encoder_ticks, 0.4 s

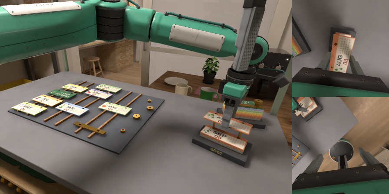R joints 118 27 -90 102 -63 97 -103, 497 -60 334, 0 0 -100, 0 -100 0, 110. L joints 98 20 -106 67 103 -81 -25, 727 125 105, -1 0 -100, -94 -35 1, 57. Torso joints 619. Base. Camera 269 -131 387, 48 76 -43, 86 -51 4
3392,2354,1025,3212,1334,3150,877,110,3166,2277,844,2809,3215,1123,1766,57,619,0,0,2048

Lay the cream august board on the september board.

3392,2354,1025,3212,1334,3150,877,110,3160,2275,844,2807,3211,1128,1766,46,619,0,0,2048
